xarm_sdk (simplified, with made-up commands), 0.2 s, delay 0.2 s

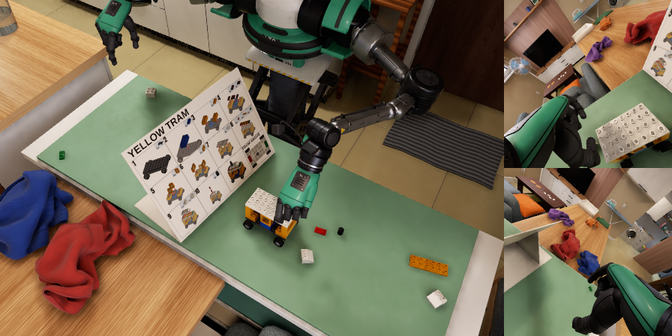R 499 -247 335, 0 0 -100, 100 2 0, 47, tips 15 4 124, 15 89 125, 6 43 74, -10 40 66, -21 39 59. L 601 332 156, 1 -1 -100, -100 -3 -1, 23, tips 16 -20 106, 16 -73 108, 6 -43 75, -10 -40 66, -21 -39 60. Base. Camera 1110 548 1017, -53 -33 -78, -53 84 0
right.set_servo_cartesian([499.5, -246.8, 335.0, -179.9, -0.2, 91.0])
right.set_gripper_position(415)
right.move_thumb(15.3, 4.4, 124.3)
right.move_index(15.4, 89.4, 125.4)
right.move_middle(6.2, 43.2, 73.8)
right.move_ring(-10.3, 40.3, 66.1)
right.move_little(-21.1, 39.3, 59.2)
left.set_servo_cartesian([600.8, 331.5, 155.6, -179.4, -0.6, -88.1])
left.set_gripper_position(204)
left.move_thumb(16.3, -20.3, 106.5)
left.move_index(16.5, -73.3, 107.6)
left.move_middle(6.4, -43.4, 74.6)
left.move_ring(-9.7, -40.1, 66.1)
left.move_little(-20.9, -39.3, 59.5)
base.move(0.0, 0.0, 0.0)

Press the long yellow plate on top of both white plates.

right.set_servo_cartesian([499.5, -246.8, 334.6, -179.9, -0.2, 91.0])
right.move_thumb(15.5, 4.7, 124.4)
right.move_index(14.7, 89.7, 125.3)
right.move_middle(6.2, 43.3, 73.4)
right.move_ring(-10.3, 40.3, 66.0)
right.move_little(-20.7, 39.3, 59.4)
left.set_servo_cartesian([589.0, 418.3, 153.5, -179.5, -0.7, -85.4])
left.set_gripper_position(217)
left.move_thumb(16.0, -19.2, 106.4)
left.move_index(16.0, -74.1, 107.4)
left.move_middle(6.4, -43.4, 74.7)
left.move_ring(-9.8, -39.8, 65.5)
left.move_little(-21.5, -39.4, 58.9)
base.move(0.0, 0.1, 0.0)
